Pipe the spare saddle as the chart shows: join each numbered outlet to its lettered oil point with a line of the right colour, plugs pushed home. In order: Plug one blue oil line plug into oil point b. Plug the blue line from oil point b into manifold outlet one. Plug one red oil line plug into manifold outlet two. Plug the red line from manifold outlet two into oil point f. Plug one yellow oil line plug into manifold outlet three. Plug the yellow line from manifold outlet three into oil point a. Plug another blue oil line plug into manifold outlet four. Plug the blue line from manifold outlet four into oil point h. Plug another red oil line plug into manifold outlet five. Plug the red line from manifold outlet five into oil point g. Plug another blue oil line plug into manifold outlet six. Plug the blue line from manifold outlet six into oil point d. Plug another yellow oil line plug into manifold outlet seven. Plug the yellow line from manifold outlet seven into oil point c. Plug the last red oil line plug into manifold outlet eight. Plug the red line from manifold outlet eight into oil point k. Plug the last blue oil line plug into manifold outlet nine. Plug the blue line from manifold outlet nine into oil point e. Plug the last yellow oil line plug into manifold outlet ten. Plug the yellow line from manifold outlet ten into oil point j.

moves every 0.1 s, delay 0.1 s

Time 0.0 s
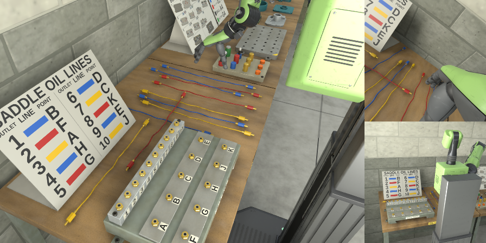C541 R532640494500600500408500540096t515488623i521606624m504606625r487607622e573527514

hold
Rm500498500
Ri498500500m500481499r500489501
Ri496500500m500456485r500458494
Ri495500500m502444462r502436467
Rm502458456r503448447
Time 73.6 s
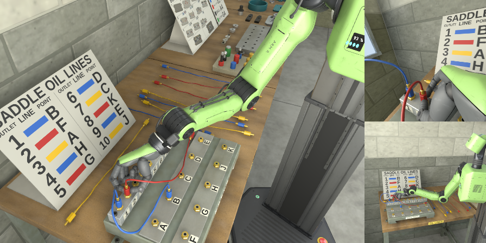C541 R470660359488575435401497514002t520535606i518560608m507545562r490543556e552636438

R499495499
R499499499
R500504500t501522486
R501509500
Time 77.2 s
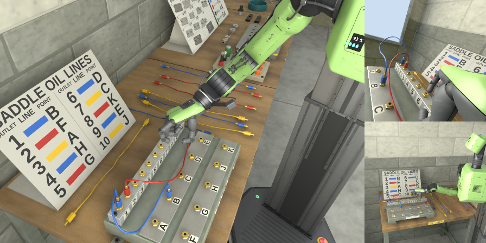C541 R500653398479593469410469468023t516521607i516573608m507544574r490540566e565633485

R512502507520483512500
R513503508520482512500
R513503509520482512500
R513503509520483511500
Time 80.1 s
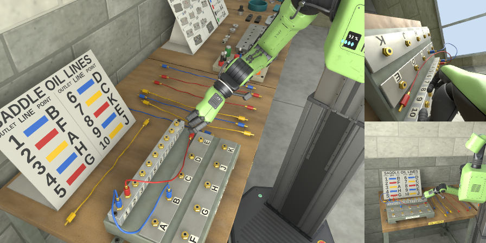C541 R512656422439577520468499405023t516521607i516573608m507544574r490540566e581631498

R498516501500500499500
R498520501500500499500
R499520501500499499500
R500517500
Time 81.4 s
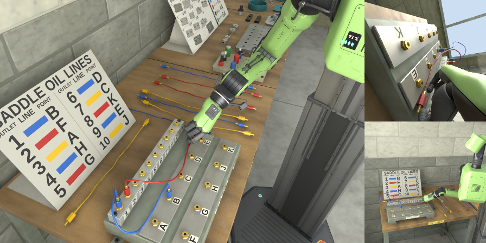C541 R511667422440578519469500405023t516521607i516573608m507544574r490540566e586632497

hold
Ri501495500
Rt500502500i500495500
Rt500501500i500495500
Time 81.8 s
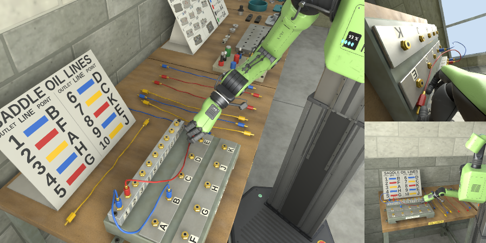C541 R511667422440578519469500405015t517525607i517568608m507544574r490540566e586632497

Rt500502500i500495500
Rt500503500i500495500
Ri501495500
Rt500498500i501494500
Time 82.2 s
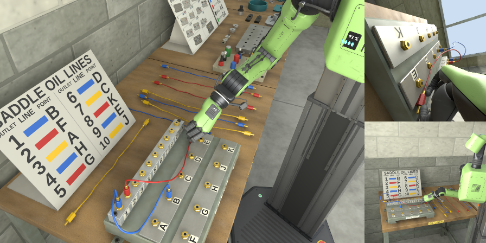C541 R511667422440578519469500405011t517527607i518562608m507544574r490540566e586632497

Rt500500499i500499499
R500501500t501504498i501497498m500500499r500500499
Rt501506498m500500497r500500497
hold
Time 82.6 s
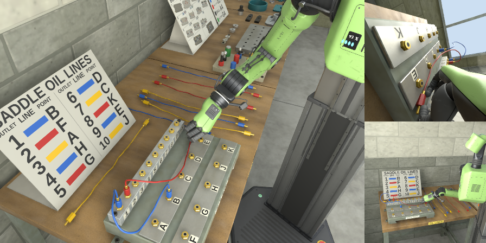C541 R511667422440578519469500405010t517528607i518562608m507544574r490540566e586632497

Ri500495497m500500497r500500497
Rm500500497r500500497
Ri501494497m500500497
Rm500500497r500500497
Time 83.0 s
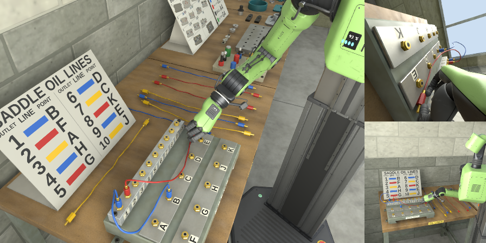C541 R511667422440578519469500405009t517529607i518563608m507544570r490540561e586632497

hold
Rm500500497r500501497
R501501504
R503501512500499500500
R506501522499499499500m500501497r500501498
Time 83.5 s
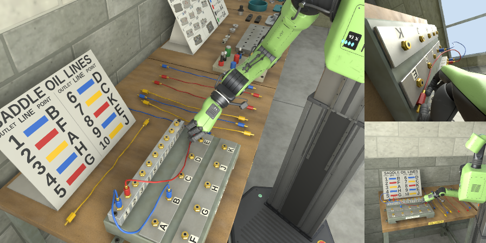C541 R512667423440578519470500405009t517529607i518563608m507544565r490541558e586632498

R508501528499500496500
R507501528499500495500
R506501523498500494500
R504501516499500495500
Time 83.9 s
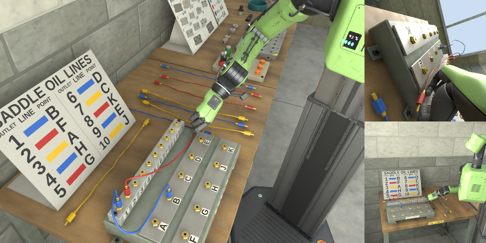C541 R515667434445581517470500404009t518529607i518563608m507545563r490542556e578618513

R502500507t499501499i501494498r500501500
Rt499500499i501496498m500500501r500500501
R501499500500500500500m500500503r500500502
Rm500499504r500499503
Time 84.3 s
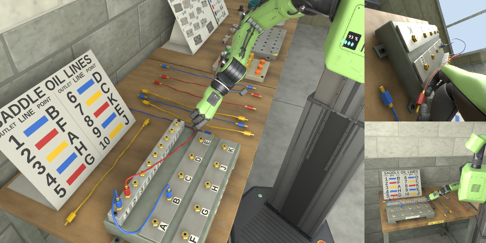C541 R516667437448583517470500405010t518529607i518562608m507545563r490543556e573610519

R500500500r500499503
hold
Ri500498499r500500501
Rt500501500i500500501m500501499r500501498
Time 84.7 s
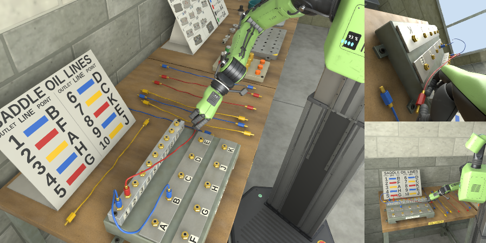C541 R516667437448584517470500405010t518528607i518562608m507544567r490541560e573609519

Rt500498500i500502500
Rt500497500i500503500
Rt499492500i499509499m500499502r500499502
Rt499493501i499509500m500499505r500499505
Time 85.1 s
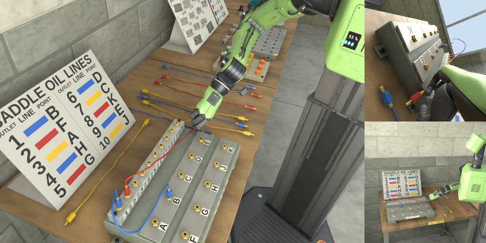C541 R516667437448584517470500405013t518526607i518565608m507545566r490542558e573609519

Rt499495500i499507500m500500506r500498506
Ri499503500m500500505r500499505
Rt500500499m500500503r500499503
Rm499500502r500500502
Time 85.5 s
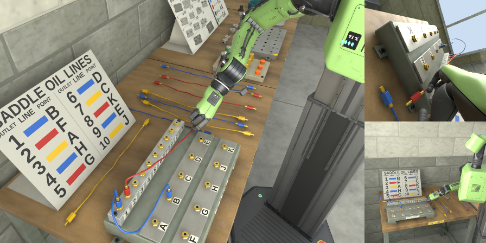C541 R516667437448584517470500405023t517520607i517573608m507544572r490540564e573609519

hold
Rm500500501
R500496500
R500489500
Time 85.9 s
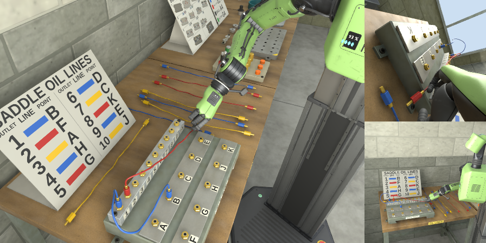C541 R516667437448584517470500405023t517520606i517573608m506544574r490540566e573609519

R500480500500500499500
R500472500501500499500
R500475500502500499500
R500487500
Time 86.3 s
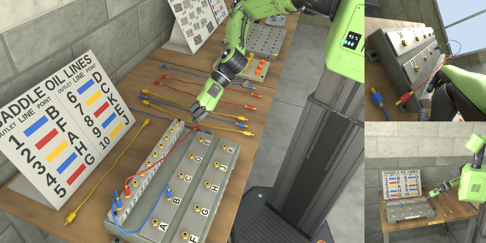C541 R516657437448584517471502404023t517520606i517573608m506544574r490540566e562599522

hold
hold
hold
hold
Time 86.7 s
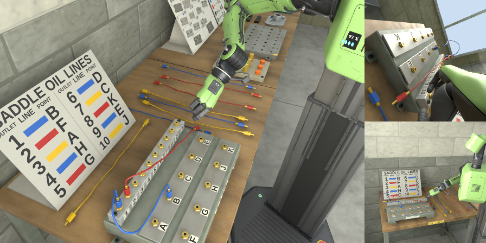C541 R516656437449584518470502405023t517520606i517573608m506544574r490540566e557594522

R500499499
R500495499e501497500
R500487500e502489500
R500479500e500480500
R501475500e496473500
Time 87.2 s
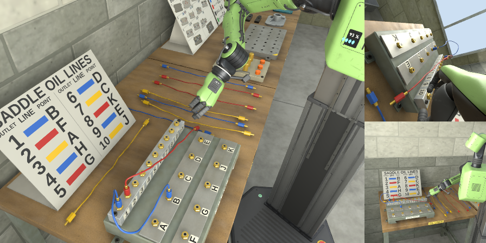C541 R516653437449584518470502405023t517520606i517573608m506544574r490540566e557592522

R501475500e494472500
R500478500e498477500
R500483500e507487500
R500492500e508496500
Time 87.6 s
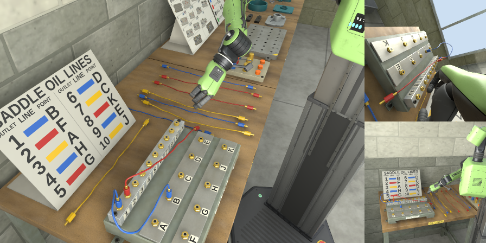C541 R516643437449584518470503405023t517520606i517573608m506544574r490540566e555581522

R500498500e504500500
hold
hold
hold
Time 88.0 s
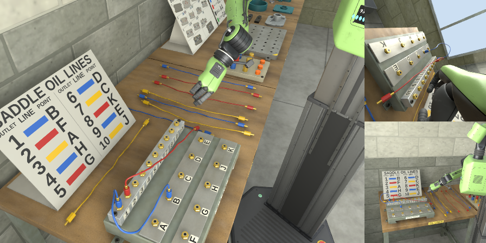C541 R516641437449584518470502405023t517520606i517573608m506544574r490540566e558580522

hold
B502500508
B506500522
B511500540
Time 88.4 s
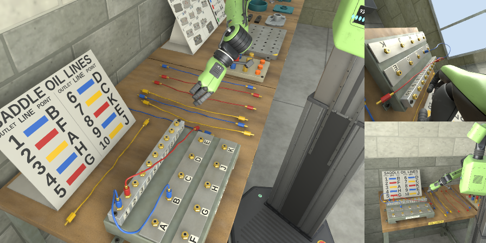C541 R516640436449584518471502404023t517520606i517573608m506544574r490540566e557580521

B515501554
B518501564
R500500498500500500500 B520501569
B520501568
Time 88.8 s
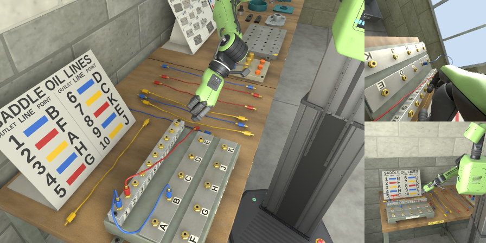C541 R512641414447584510485502401023t517520606i517573608m506544574r490540566e540580505

B518501563
B515501553
B511501539
B506500522
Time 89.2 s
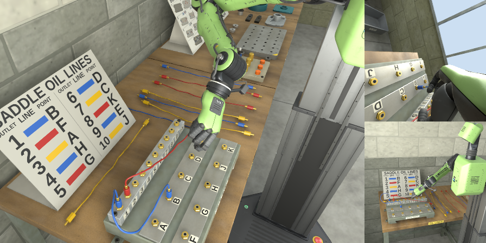C541 R512641386446584500504502400023t517520606i517573608m506544574r490540566e523580481

B502500510
B500500513
B500500523
B500500525
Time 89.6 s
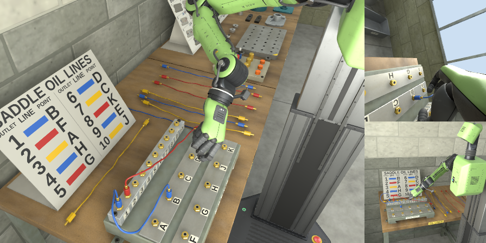C541 R513640379446584497509502400023t517520606i517573608m506544574r490540566e519580474

B500500514
hold
R500499502
hold
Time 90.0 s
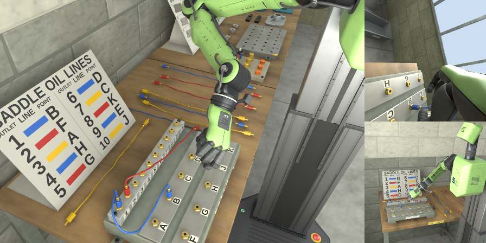C541 R515641373446584494514502401023t517520606i517573608m506544574r490540566e517580469

hold
hold
R501503505501506497500t500504500i500496500
R501506513501513494500t500505500i500495500
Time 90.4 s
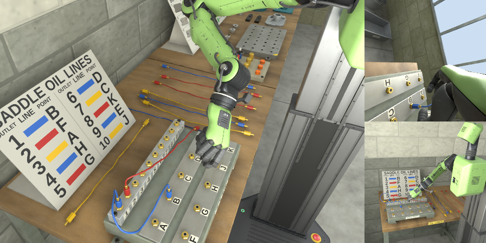C541 R515640374446584494514502401023t517520606i517573608m506544574r490540566e517579469

R501509519502519492500
R501510523502522491500t500503500i500498500
R502510524502525491500t500499500i500498499
R502510526502527492500t500501499i501496498m500500498r500500498
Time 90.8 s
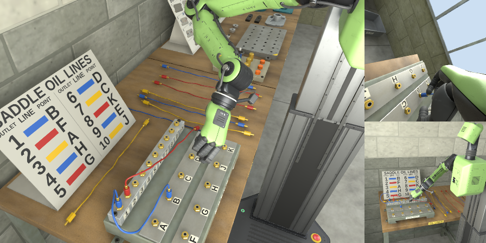C541 R516644382456589508489504401016t517525606i517568608m506544574r490540566e519581471

R502510527501527492500t500498500i500499500m499500500r500500501
R503510528501527493500t500502500i500498500m500500499r500500499
R503509528501528494500t500501501i499502501m500500501r500500501
R504509528501528495500m500500501
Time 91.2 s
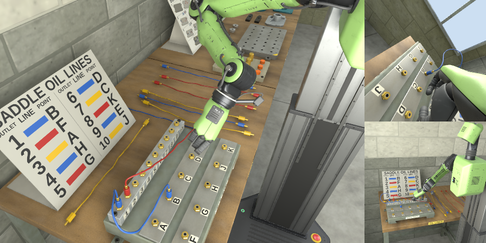C541 R517649394473593524452509413015t517525606i517566607m506544573r490540565e523583474

R504507527501528497500
R505507528501529498500
R505506528501528499500
R505506529502528500500
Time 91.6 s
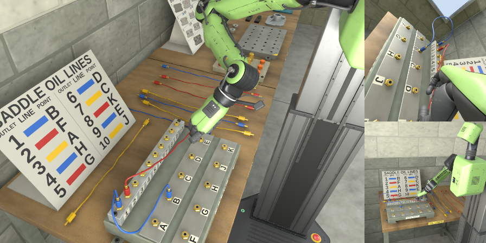C541 R520652406491594532421513440014t517526607i517568608m506544574r490540566e528586477

R505505528502528501500
R505505528502528502500
R505505528502528504500
R504505528503528505500
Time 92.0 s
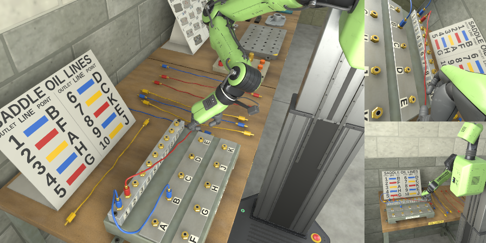C541 R522655419505594535403513478014t517526607i517568608m506544574r490540566e534588479

R502505528503527506500
R501506527503526507500
R498508525504525508500
R495509520504522508500
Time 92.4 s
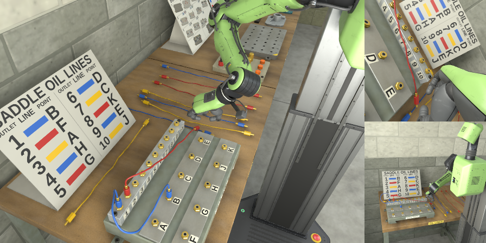C541 R524657431511593535402504519014t517526607i517568608m506544574r490540566e539591481

R490511514504517507500
R487512508504512506500
R490508503502506503500
hold
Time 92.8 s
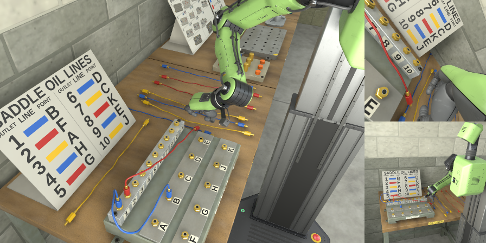C541 R520662437511592537411493544014t517526607i517568608m506544574r490540566e542596479

hold
hold
hold
R500500500
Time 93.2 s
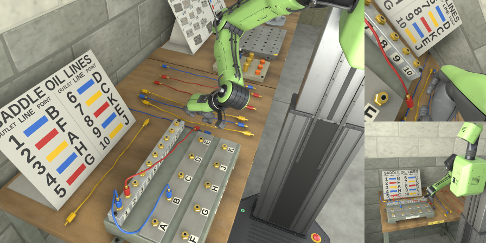C541 R519662437510592537411492545014t517526607i517568608m506544574r490540566e542596478

R500504501500501500500
R500512502500502499500
R499517502500502498500
R498519500500502497500
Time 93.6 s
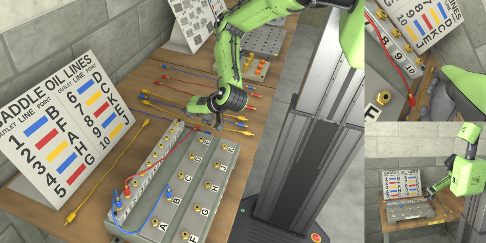C541 R519666438512592537412493547014t517526607i517568608m506544574r490540566e543597478

R498518498499502497500
R498514495
R498509496
hold
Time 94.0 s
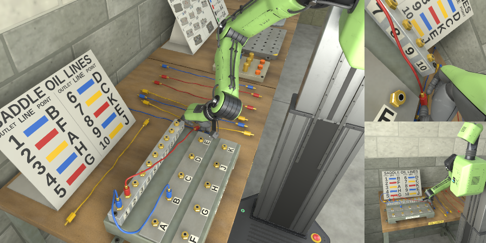C541 R518673437516592536413496549014t517526607i517568608m506544574r490540566e546602475

R500500499500500500500
hold
R500500500
R500500500t501505500i501495500
R500500499
R500500498i501495500
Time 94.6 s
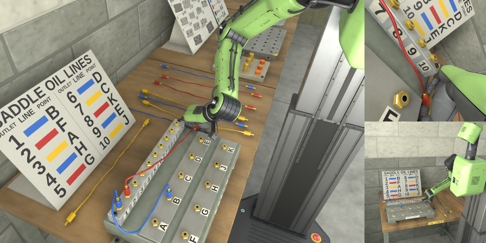C541 R518673437516592536413496549013t517527607i517567608m506544574r490540566e546602475

Ri500495500
R500500499t500501500i500495500
Rt500501500i501495500
Rt500503500i501495500
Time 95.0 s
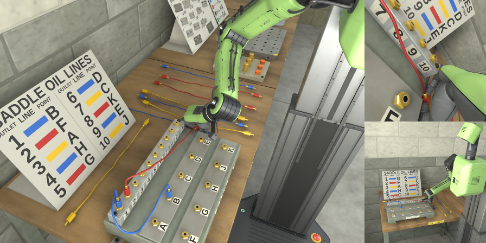C541 R518673436517592536413496549005t518532607i518561608m506544574r490540566e546603474

Rt500504500i501495500
Rt500503498i500496498
R498492499501499501500t501510494i502490493m500500497r500500498
R496479497502498503500t502517489i503484488r500500497
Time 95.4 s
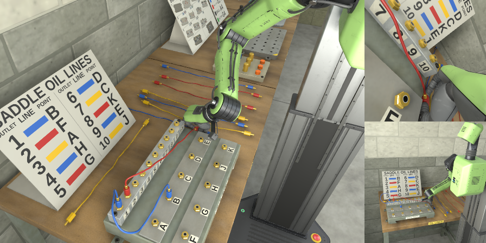C541 R518673436516592535413496549003t517533607i518558609m506544574r490540566e546603474

R503469491499494502500m500500497
R518466481494488497500t502513493i502488492m500500497r500500497
R526470468489482493500t501512494i501489493m500500497r500500497
R526479455487479490500t501514492i502487491m500500497
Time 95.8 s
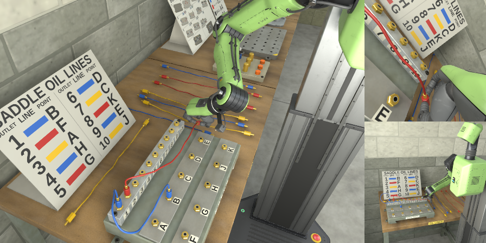C541 R520662432512593534409497541002t518533606i519558608m506544570r490540562e543599477

R521487446486479490500t501516490i503485490m500500497r500501497
R516493441485479491500t502518489i504484489m500500497
R513496439484479493500i504483488m500500497r500501497
R513496439483480494500i503483488m500500497
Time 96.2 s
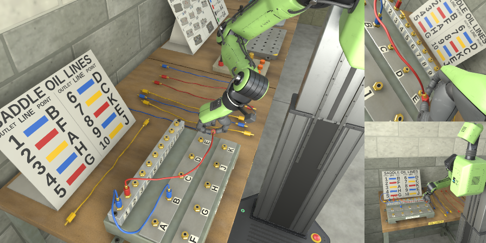C541 R529655410517597519402516509002t518533607i519558608m506544567r490541559e546605473

R512493440483482497500t501519488r500501498
R509489440482484499500
R505484441481487501500m500501499r500501499
R501480442480490502500
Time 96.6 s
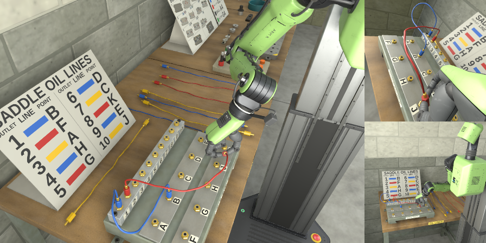C541 R534652383520598500404519478002t519533607i519558608m506544564r490542556e554616462

R497477444480494503500
R493475446479498503500
R489473447479501502500
R486472449480503501500
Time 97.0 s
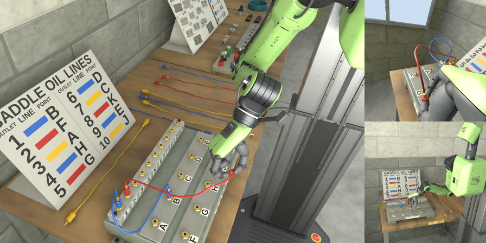C541 R533642358517595474407507464003t519533607i519558608m506545563r490543556e557623449

R484473450480503500500
R483478452480504499500
R487499464484502499500
R493531484492498499500
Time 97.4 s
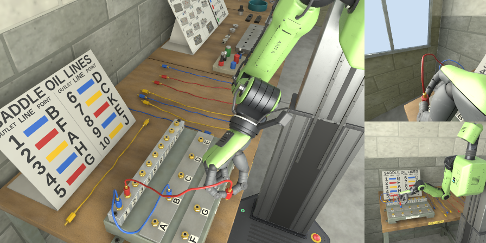C541 R527631335515584447405497468003t519533607i519558608m506545563r490543556e556626434

R495554500497497500500
R492560506499498500500
R481550507500501500500
R465531507500505500500
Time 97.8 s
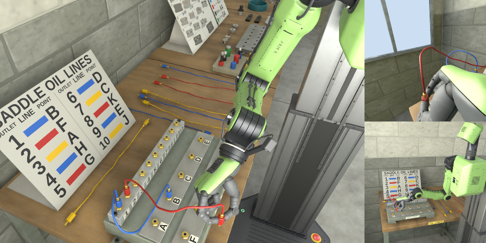C541 R524648331517579441406495466003t519533607i519558608m506545563r490543556e559626438

R458515506500507500500
R462505505500507500500
R474501504500505500500t500517489i503484489
R488499502t500515491i503486491
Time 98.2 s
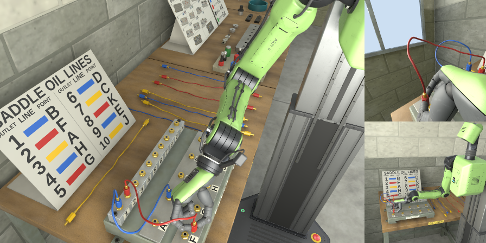C541 R509657334512579440404495474003t519533607i519558608m506545563r490543556e550623440

Rt499510494i501490494m500501499r500501499
Rt499507495i502492495
hold
hold
